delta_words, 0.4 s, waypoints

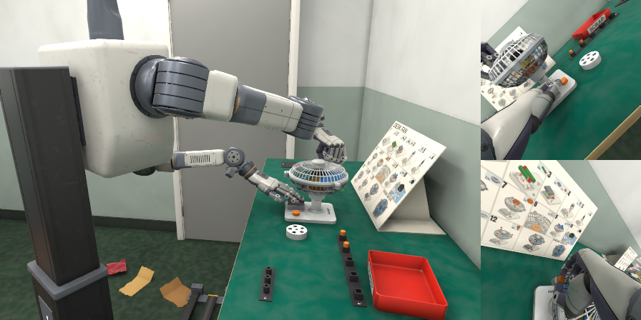R 309 344 1059, -1 99 -13, 78 -7 -62, 2, tips 18 34 106, 18 57 108, 7 45 63, -10 43 56, -22 42 51. L 104 484 1025, 18 98 -5, -92 19 35, 30, tips 56 -104 74, 27 -143 97, 5 -155 100, -17 -145 97, -40 -122 85. Base. Camera 1356, 0 29 96, 100 1 0

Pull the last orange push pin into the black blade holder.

R right 2 up 7 away 2 tipaway 0 close 2t501513493i503486492m500500500r500500501l500500500 L left 8 down 21 away 3 tipaway 1 tipleft 6 close 15t500500500i500505505m500530524r500502502l500499500 B500500500
